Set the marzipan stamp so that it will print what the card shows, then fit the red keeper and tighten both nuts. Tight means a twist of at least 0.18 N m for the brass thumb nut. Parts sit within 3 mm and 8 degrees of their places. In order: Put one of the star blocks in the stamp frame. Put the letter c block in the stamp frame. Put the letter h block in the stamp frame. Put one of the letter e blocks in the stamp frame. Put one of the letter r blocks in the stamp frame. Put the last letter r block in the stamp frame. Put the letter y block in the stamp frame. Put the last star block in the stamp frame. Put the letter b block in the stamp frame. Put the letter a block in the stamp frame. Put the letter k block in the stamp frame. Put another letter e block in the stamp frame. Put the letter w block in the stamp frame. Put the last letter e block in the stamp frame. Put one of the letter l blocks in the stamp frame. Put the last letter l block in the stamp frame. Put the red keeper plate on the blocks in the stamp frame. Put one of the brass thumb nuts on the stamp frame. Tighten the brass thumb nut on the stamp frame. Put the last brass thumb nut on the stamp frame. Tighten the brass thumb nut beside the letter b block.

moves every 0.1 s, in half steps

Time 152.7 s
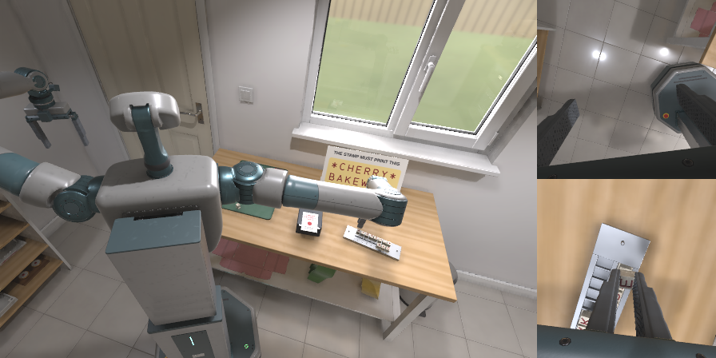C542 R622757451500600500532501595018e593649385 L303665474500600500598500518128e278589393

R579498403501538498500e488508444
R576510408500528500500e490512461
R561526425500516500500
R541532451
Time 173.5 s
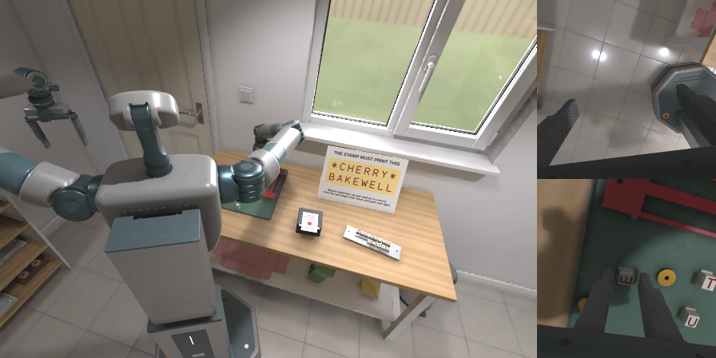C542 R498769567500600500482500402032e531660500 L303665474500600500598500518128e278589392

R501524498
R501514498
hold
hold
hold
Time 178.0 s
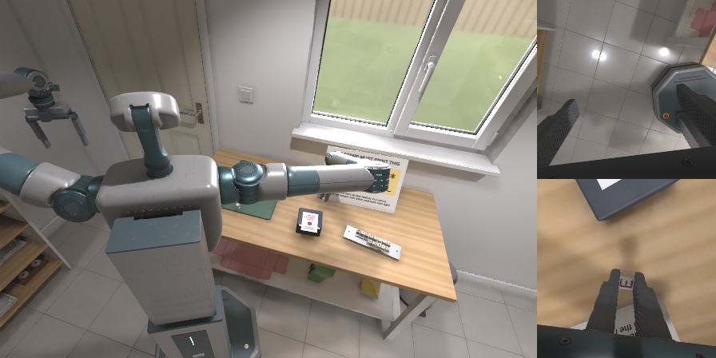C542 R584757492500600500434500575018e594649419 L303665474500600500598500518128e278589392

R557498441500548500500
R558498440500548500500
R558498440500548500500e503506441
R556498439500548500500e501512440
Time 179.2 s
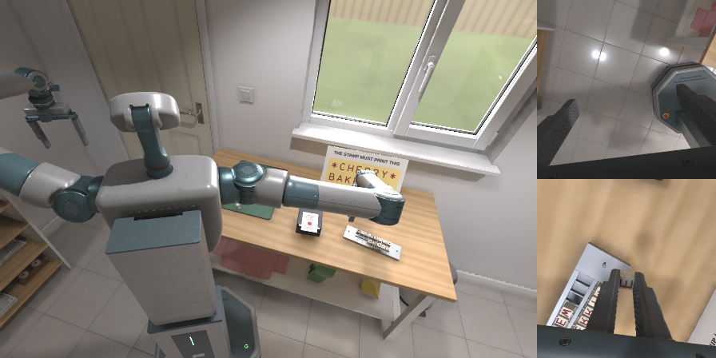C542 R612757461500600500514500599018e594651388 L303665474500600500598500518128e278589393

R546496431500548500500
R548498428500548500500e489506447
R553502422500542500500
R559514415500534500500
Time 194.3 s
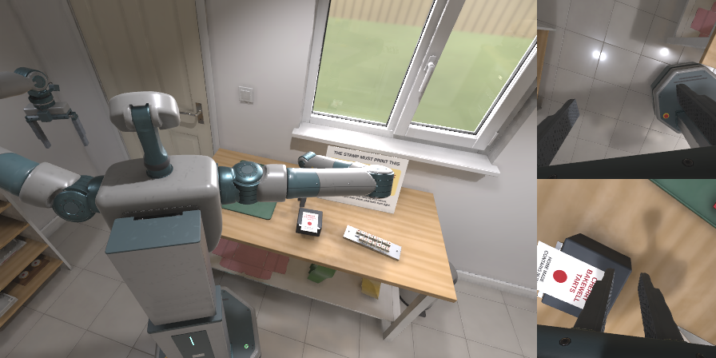C542 R547748479501600500485500599032e594649417 L303665474500600500598500518128e278589393

R379518562499466502500
R379520562501466503500
R379520562501466503500e442492659
R377518561502468501500
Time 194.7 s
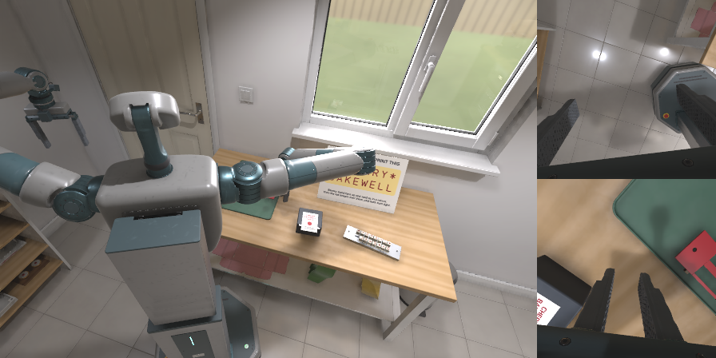C542 R526752490500600500465501594032e587648444 L303665474500600500598500517128e278589392

R377514561502468501500
R377514561500468500500
R377514561500468500500
R376512558500466500500e399506624
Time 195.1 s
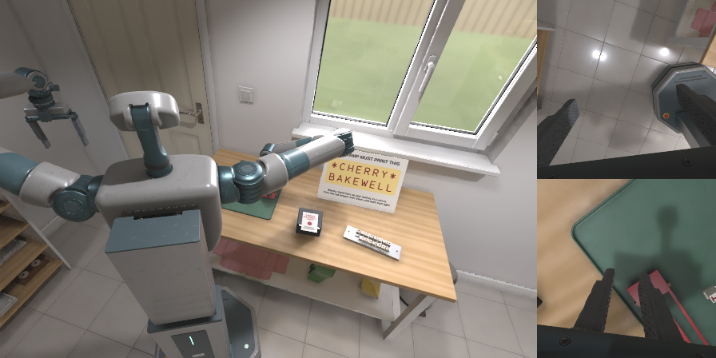C542 R505755501501600499448501585032e572648469 L303665474500600500598500518128e278589392

R376510558501466503500e396504611
R376508558501468503500e392506602
R374506557501468503500e387504595
R374504557502468501500
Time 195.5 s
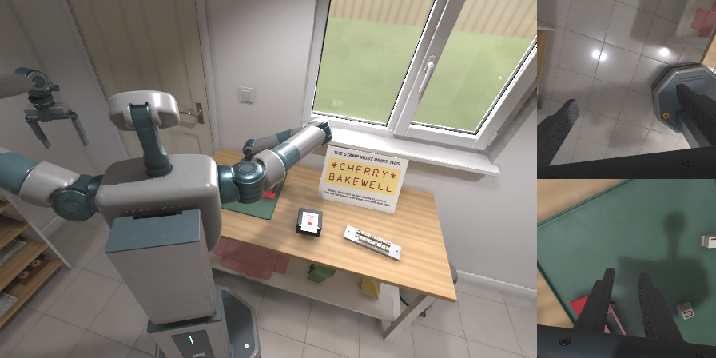C542 R484757511500600499432501574032e554649488 L303665474500600500598500518128e278589392

R374502557502470501500
R378508554502476501500
R387520550502484501500
R408530539
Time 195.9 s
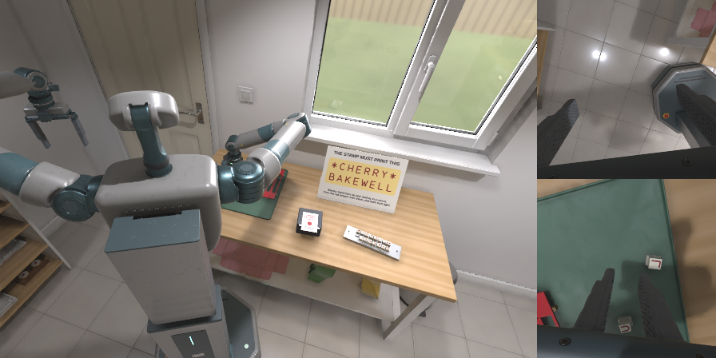C542 R462759521501600499422501562032e534651500 L303665474500600500598500518128e278589392

R443536525e433528526
R471530512
hold
R500506500
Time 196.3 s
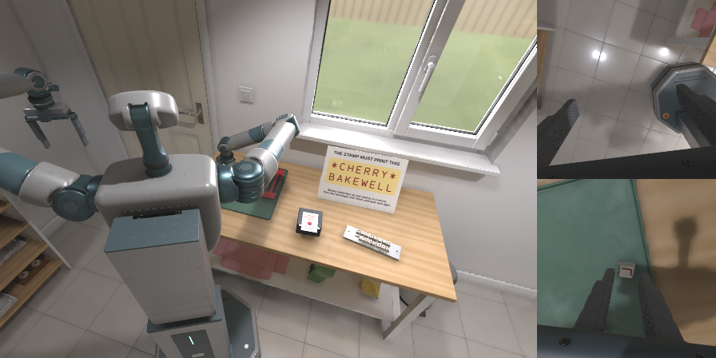C542 R454764525501600500421501561032e525655503 L303665474500600500598500517128e278589392

hold
hold
hold
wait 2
R505498498
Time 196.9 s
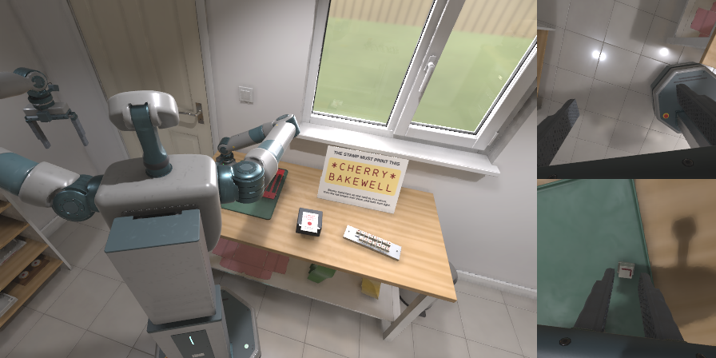C542 R454765525500600500421500561032e525655503 L303665474500600500598500518128e278589392

hold
hold
hold
hold
R501516498500498500500
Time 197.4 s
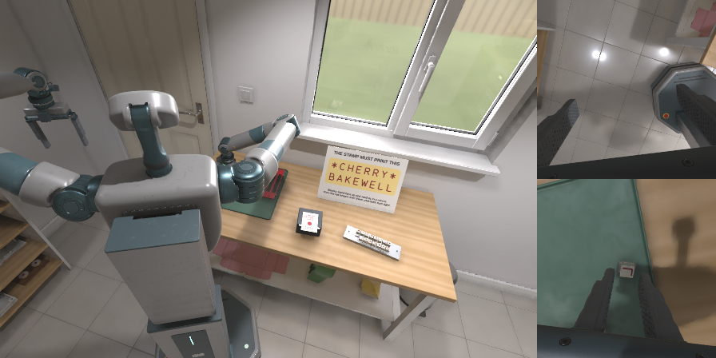C542 R455765525500600500421500561032e526655503 L303665474500600500598500518128e278589392

R501530498500496500500
R502540496
R503536499
R503524499
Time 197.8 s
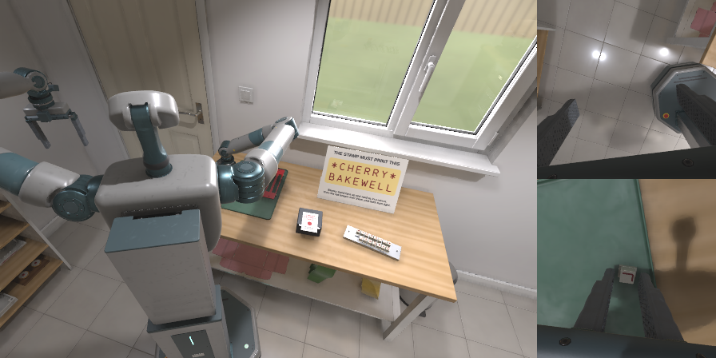C542 R455770525500600500420500560032e524659503 L303665474500600500598500518128e278589392

R501514498
hold
hold
hold
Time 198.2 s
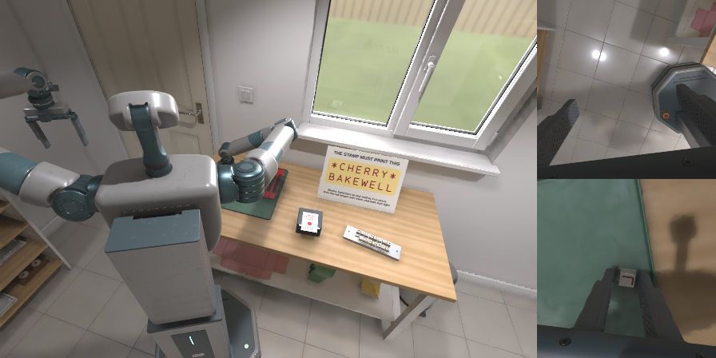C542 R455772525500600500420500560032e524660503 L303665474500600500598500518128e278589392

R503498499500500500468
hold
hold
hold
R501494498
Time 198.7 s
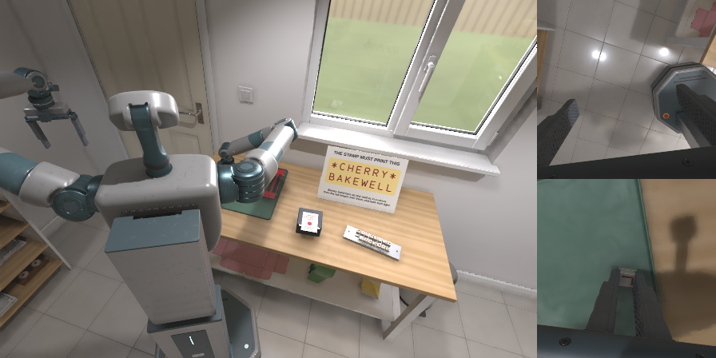C542 R455772525500600500420500560018e524660503 L303665474500600500598500518128e278589392

R501474498
R506450496
R530428486e539452490
R559420472499498502500e567440478
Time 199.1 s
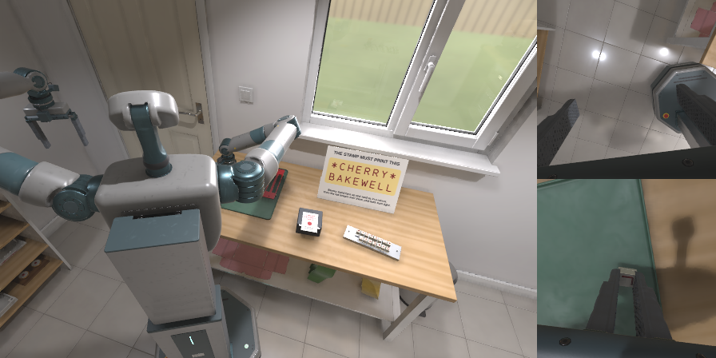C542 R457764524500600500420500560018e527656503 L303665474500600500598500517128e278589392

R591430459499490502500e594448460
R610450448497480501500e608460447
R621464443498470499500e608470438
R625472440498462499500e608476429
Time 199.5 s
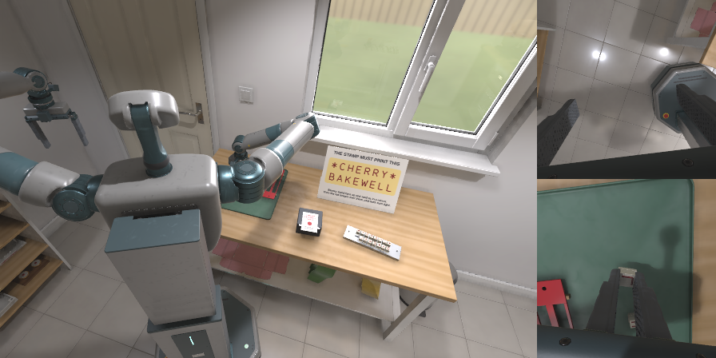C542 R475755516499600500413499550018e545648494 L303665473500600500598500518128e278589392

R625474440498458499500e611478419
R623476439498458499500e607480413
R624478437499458497500e605496399
R624480437501458498500e608504385
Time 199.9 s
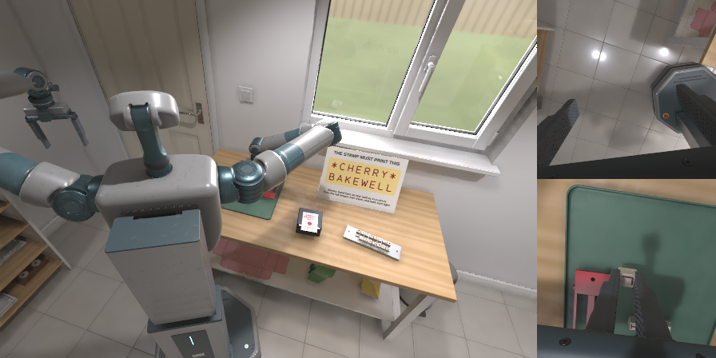C542 R494751507500600500404500529018e564644479 L303665474500600500598500518128e278589392

R625482436500458500500
R624482437500458500500
R622484437498458499500
R620486436499458497500
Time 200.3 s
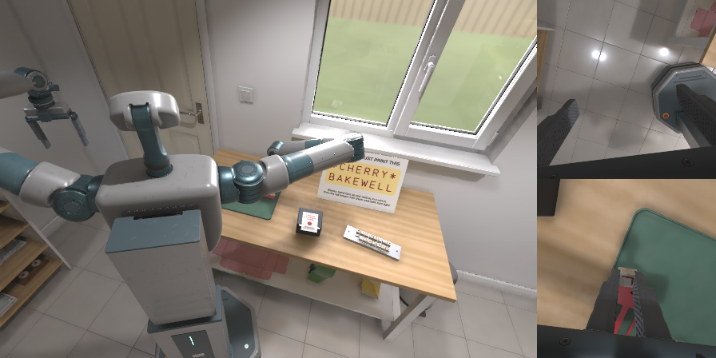C542 R518748495500600500400500501018e581645456 L303665474500600500598500518128e278589392

R621486434499456497500
R621486434500456500500
R623486435500458500500
R621488434500458500500
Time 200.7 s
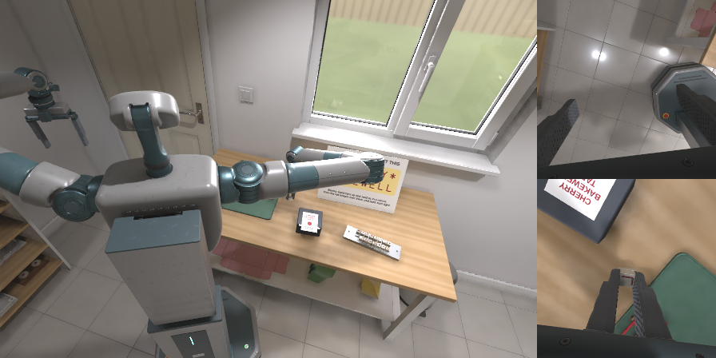C542 R539746484499600500403499476018e592648429 L303665474500600500598500518128e278589392

R621488434499458497500
R621488434499456497500
R623490435499456497500
R623492435501458498500
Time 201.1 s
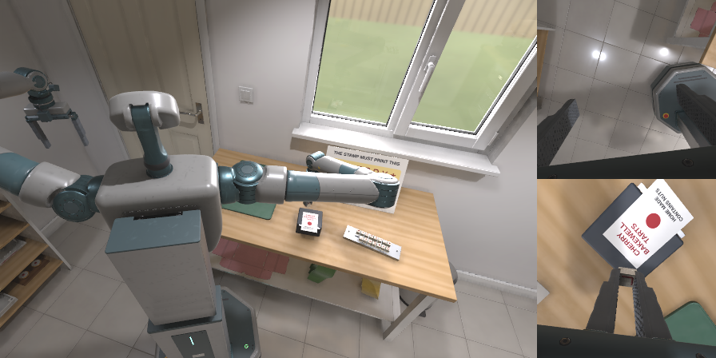C542 R557745474500600500411500455018e595649404 L303665474500600500598500518128e278589393

R623498435500458500500e493500386
R622502437500458500500e489502398
R622510437498456499500e488500413
R623514439501456498500e487494428
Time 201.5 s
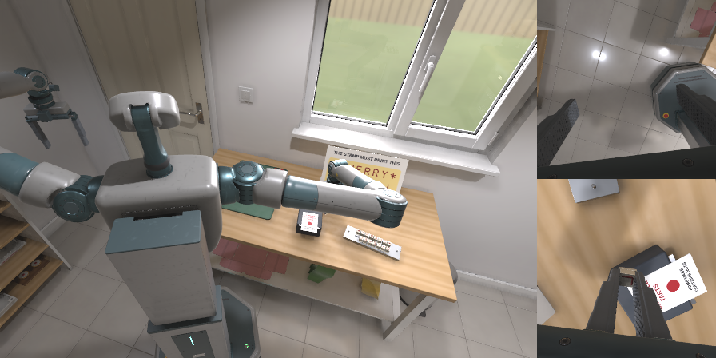C542 R581745462499600500427499432018e593649385 L303665474500600500598500518128e278589393

R623522439501456498500e488492440
R622528441501458498500e490494454
R620536440499460497500e491502464
R617540443499466497500e494504477
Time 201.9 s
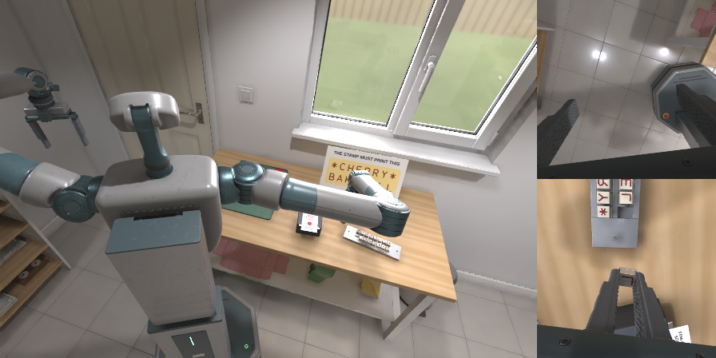C542 R599750453499600500443499418018e592649376 L303665474500600500598500518128e278589393

R607550449501476498500e497510489
R592556455501486498500e499518502
R565556470
R537548481
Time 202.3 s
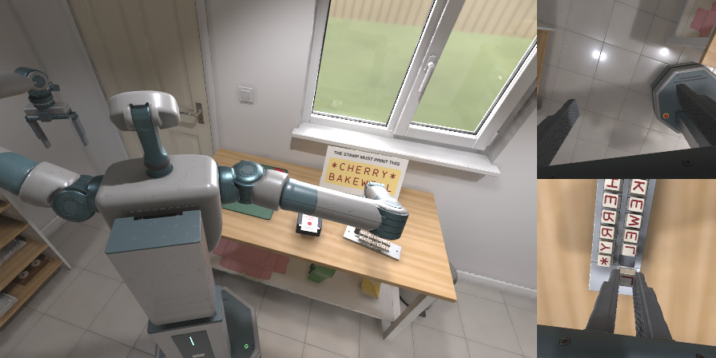C542 R617760445499600500453500412018e591651375 L303665474500600500598500517128e278589393

R513528491
hold
R499500497
hold
